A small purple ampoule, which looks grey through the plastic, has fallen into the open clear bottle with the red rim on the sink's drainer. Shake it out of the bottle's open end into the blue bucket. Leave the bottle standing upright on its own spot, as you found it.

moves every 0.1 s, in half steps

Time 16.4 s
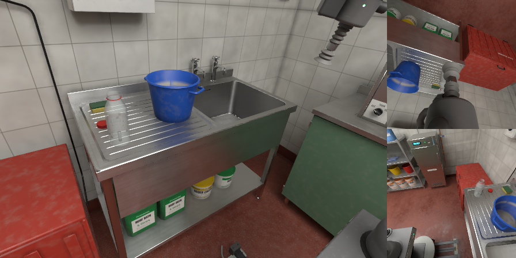C532 R549520331486598516465510407040e633514322

hold
B505500500
B517500500
B533500499
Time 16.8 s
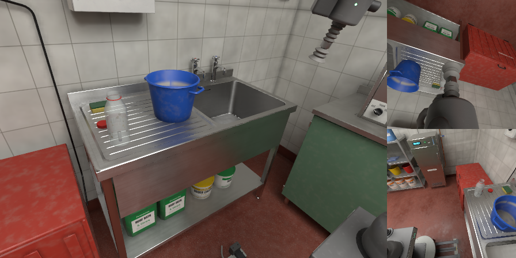C532 R547520335486598516465510407040e631514324

B545500499
B551500499
B551500500
B544500500
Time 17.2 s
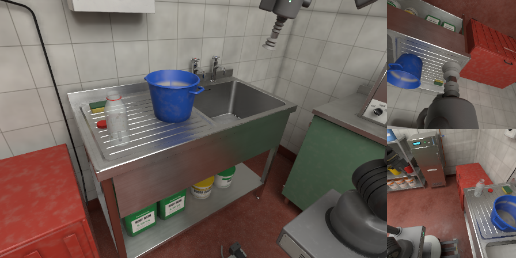C532 R534520354486598516465510407040e620514342

B531500499
B515500499
hold
hold
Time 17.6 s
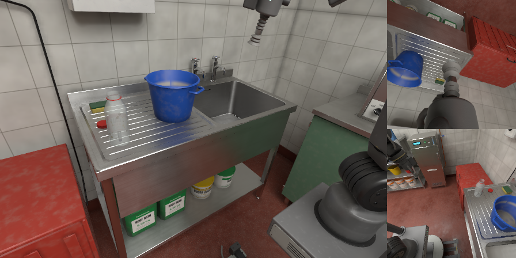C532 R531520359486598516465510407040e615514350

hold
hold
hold
R473514509497506507500
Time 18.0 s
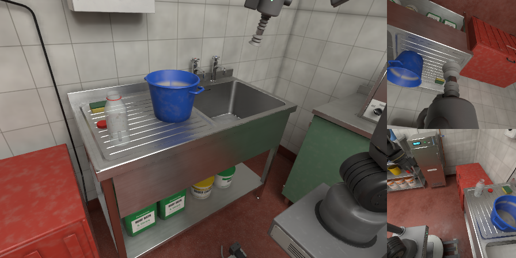C532 R531520359486598516465510407040e615514349

R444530518496512513500
R423544526495516517500
R416550531493520519500
R413552536492522522500
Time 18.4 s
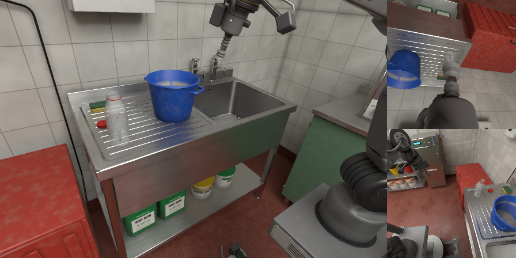C532 R514531366475596514451500413040e608515351

R413552538490524522500
R418554541490524524500
R419556545490524524500
R423558548490526524500
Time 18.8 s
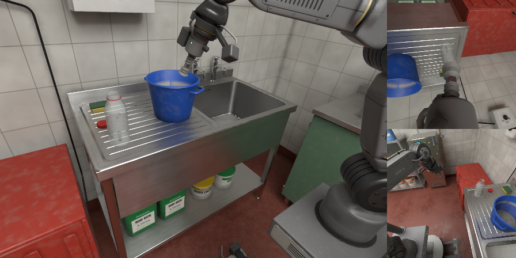C532 R495543375461591513437484424040e599517354

R424558552490526524500
R430558553490526524500
R435558556490528524500
R439558557490528524500
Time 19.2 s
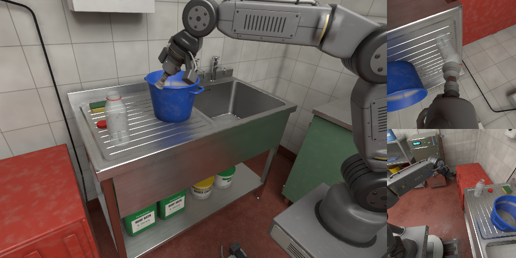C532 R480556387449585515427467440040e591520357

R443558559488526526500
R450558562488526526500
R457558565490528524500
R461558566490528524500
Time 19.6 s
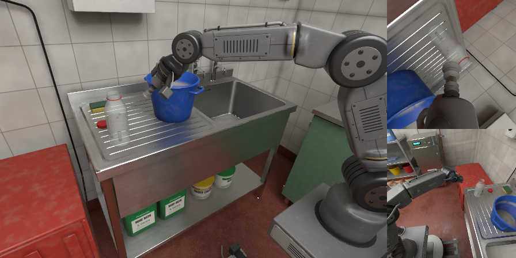C532 R469569401438575521424449460040e584525362

R465556565490526524500
R473556568490526524500e470522513
R478558569490528524500
R481556566490526526500
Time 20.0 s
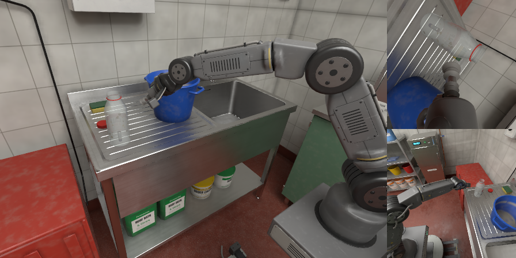C532 R463582416430565529429432480040e577530366

R487554567490524524500
R494544556490520522500
R495534540491516518500
R498518523495510509500
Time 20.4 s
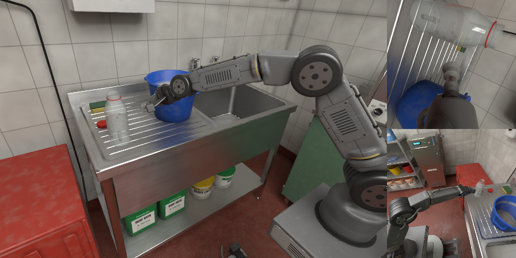C532 R462591427425557535438422495040e573534372

hold
hold
hold
R491514494501504508500
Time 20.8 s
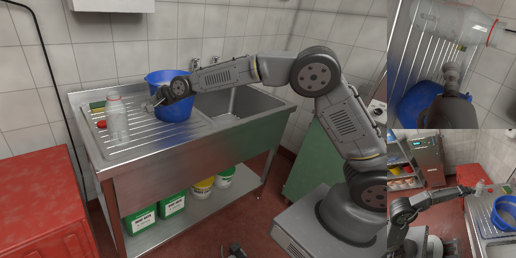C532 R462591428425556535438421495040e572535372

R481532487501508516500
R471548485500514524500
R467556485501518530500
R467556484502516532500
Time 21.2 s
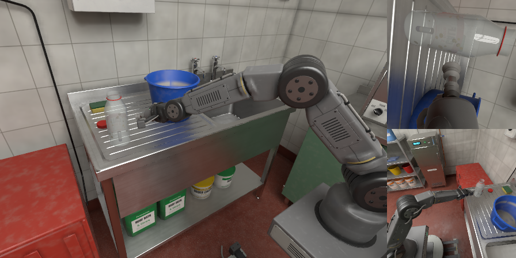C532 R455602424420540544455411500040e565540369

R470552489502516534500e459546495
R471550495502516534500e458552501
R471548497504516534500
R472542505504514534500
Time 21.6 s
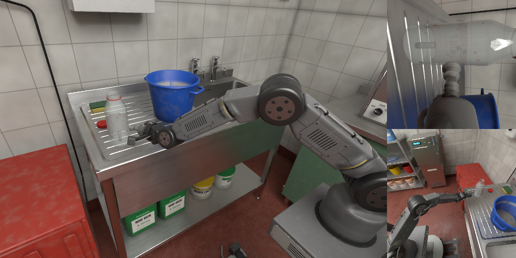C532 R449613423418518555480402502040e556552368

R471538511504512534460
R476530516505510530500
R478522516504508522500
R482510515502504512500
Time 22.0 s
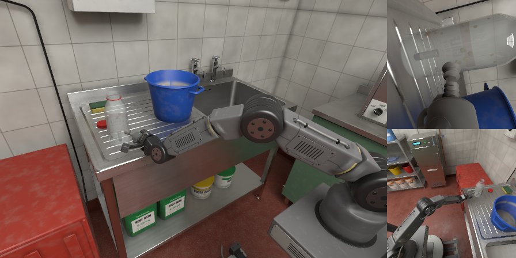C532 R443619427421501561499400500000e549566370

R484502513
R488498510
R491500508
R495500505
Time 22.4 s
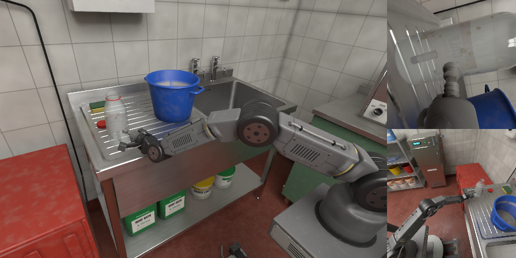C532 R441619429421500561500400500000e548570371

hold
hold
R500484500
R500466500498498500500
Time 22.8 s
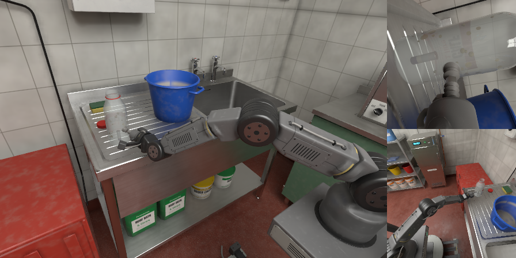C532 R441616429420500561500400500000e548570371

R502442500494496501500
R505426503489496504500
R510418512479496510500
R518424521472498515500
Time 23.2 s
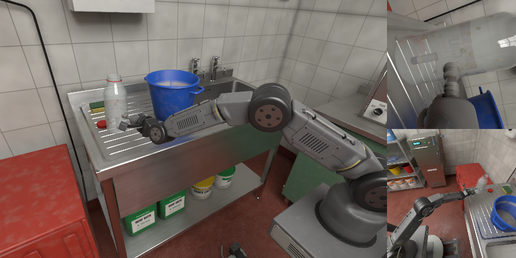C532 R442603430419503558503401510000e553559372

R523434526469500518500
R525446524469500518500
R525456526469502518500
R525462526469502520500
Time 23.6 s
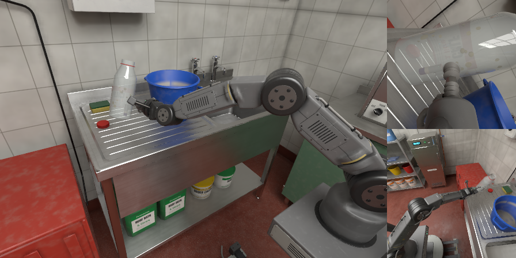C532 R448589436419506558519409536000e560550376

R525466526469502520500
R525466528471502519500e533478527
R525466526471502517500e533480527
R525468526469502518500
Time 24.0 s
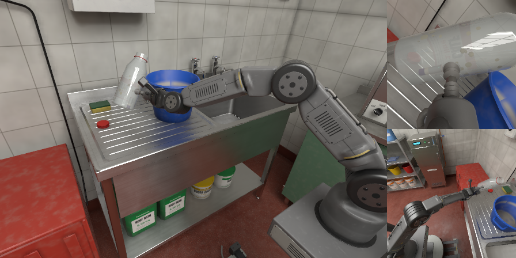C532 R454582442419508558532423555000e567545382

R525468524469502518500
R523470524469502518500
R523470524469502518500
R525474524469504518500
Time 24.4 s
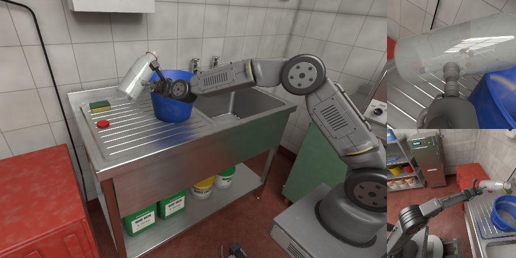C532 R459575448419510557543444571000e574541386

R525476526471504517500
R523476526471502517500
R523480526469502518500
R525484524469504518500
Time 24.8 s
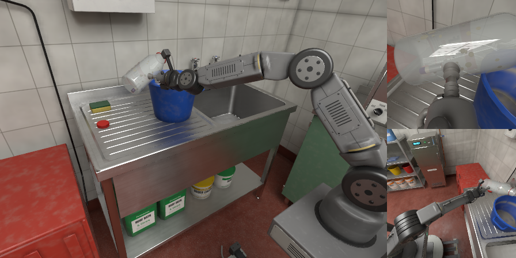C532 R464570453418513556551469580000e580539390

R520488519474504515500
R515492516482502511500
R508496509491502506500
hold
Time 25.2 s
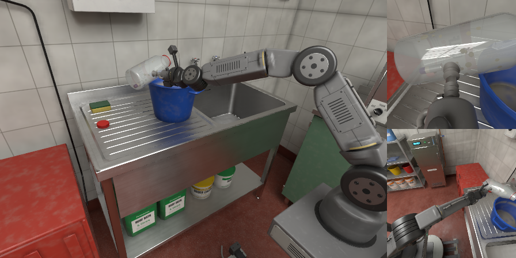C532 R467569456419514556554482582000e583538392

R500498500500500500500
hold
R500500502498500502500
R503498508491502506500
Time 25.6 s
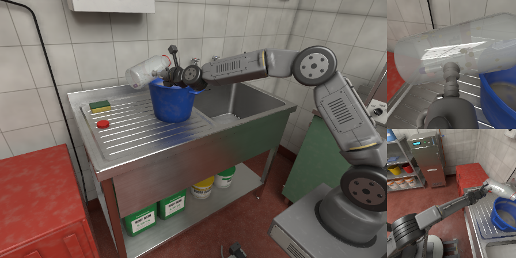C532 R467569456418514556554485583000e583538392

R509494517484506511500
R512492522478508516500
R513494526475508519500
R513494528473508521500
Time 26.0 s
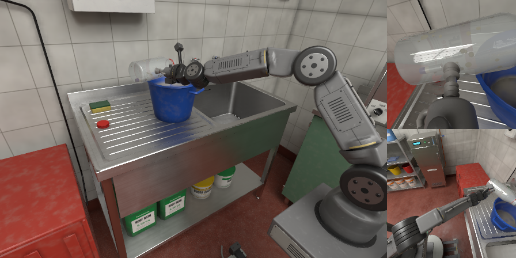C532 R470567462420514559560506580000e585539395

R513496528473510521500
R513498528473510521500
R513500528473508521500
R518502533473508521500
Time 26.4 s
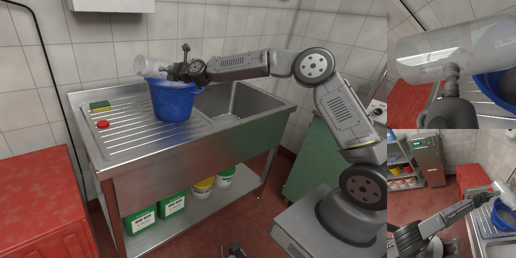C532 R473567468422514561562532572000e587540398

R520504535473508521500e517514529
R508498521473508521500e507512519
R496492511473510521500e495510507
R510512525475510521500e508518521
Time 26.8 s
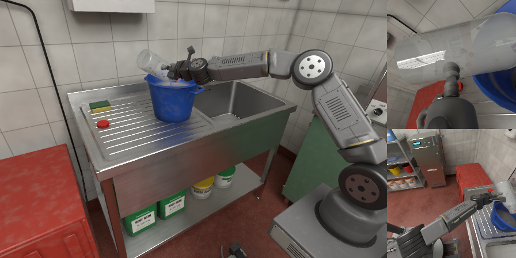C532 R474567472424514564559556558000e588543402

R531532547476508523500e525526540
R518514533477506520500e513518526
R490486504482506515500e492504499
R491492497492504510500
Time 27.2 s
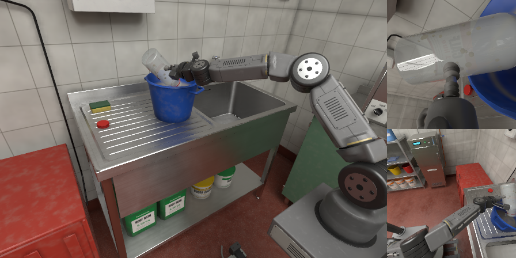C532 R476569478426514565553572545000e590546407

R508510509
R512512510500500500500
hold
hold
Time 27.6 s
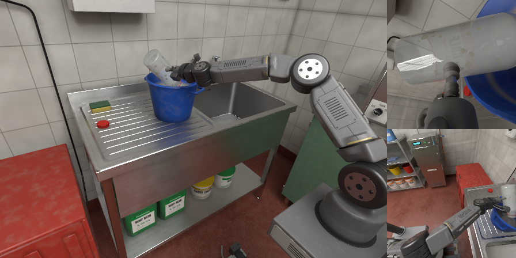C532 R478571479426513566553572545000e592547408

hold
hold
R497496492505500495500
R491492485512498488500
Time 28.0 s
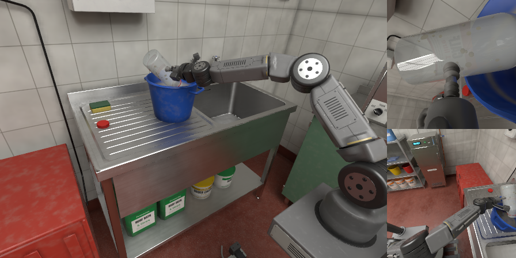C532 R478570478426514566555569547000e591547407

R488488476521496482500
R487488472524494477500
R487490470526494475500
R487490470526494477500
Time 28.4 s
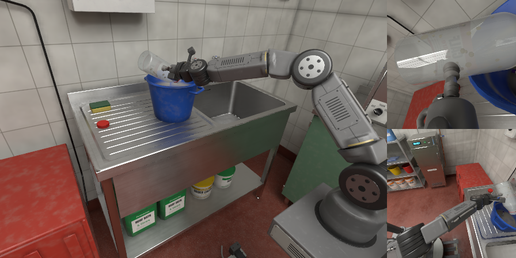C532 R474568472426514565563549561000e588543402

R487492470528494477500
R487498470528494477500
R487500470526494477500
R487502470526494477500
